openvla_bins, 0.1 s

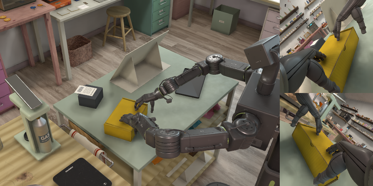R 24 94 1732, -29 80 52, -95 -17 -26, 79, tips 13 -7 104, 18 86 105, 4 85 105, -10 86 102, -23 85 87. L -48 172 1628, -9 64 77, 53 68 -51, 81, tips 13 10 103, 18 -89 104, 3 -89 106, -11 -90 102, -24 -87 86. Base. Camera 2027, 1 -78 -62

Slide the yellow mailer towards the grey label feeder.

119 124 133 130 131 127 248 128 128 128 128 128 128 128 128 128 128 128 128 128 128 128 119 123 133 126 127 125 255 128 128 128 128 128 128 128 128 128 128 128 128 128 128 128 128 128 128
